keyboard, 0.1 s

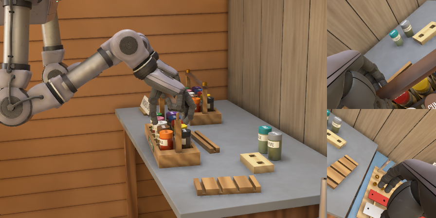R 9 319 1181, 0 100 0, 99 0 11, 63, tips 14 8 124, 24 85 125, 5 85 126, -11 40 66, -27 38 59. L 9 377 1744, 0 100 0, -99 0 -14, 20, tips 15 -29 124, 22 -64 125, 5 -64 125, -12 -43 56, -28 -40 51. Base. Camera 588, -1 24 97, 100 3 0

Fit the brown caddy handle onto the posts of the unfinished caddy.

L> f2 x15
